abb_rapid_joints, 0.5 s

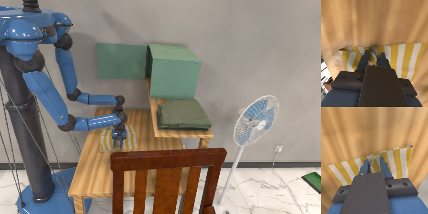R joints -27 12 76 2 -94 108, 438 -27 23, -10 -1 -99, -98 -15 10, 32. L joints 0 -1 92 -2 -97 85, 409 220 27, -10 3 -99, 99 -9 -10, 34. Torso joints 726. Base. Camera 528 -1119 932, 14 87 -47, 99 -10 10
T_ROB_R: MoveAbsJ [-26.7,11.7,76.4,1.9,-93.7,108.3], vmax, fine, tool0;
T_ROB_R: g_MoveTo 32.4;
T_ROB_L: MoveAbsJ [-0.3,-0.5,92.1,-1.7,-97.5,85.2], vmax, fine, tool0;
T_ROB_L: g_MoveTo 33.6;
Set_torso [726.3];
Set_base [0.0,0.0,0.0];

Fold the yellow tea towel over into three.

T_ROB_R: MoveAbsJ [-26.0,14.8,72.2,0.1,-87.3,107.6], vmax, fine, tool0;
T_ROB_L: MoveAbsJ [2.1,-1.3,96.0,0.0,-94.8,94.0], vmax, fine, tool0;
Set_base [0.0,-0.1,0.0];
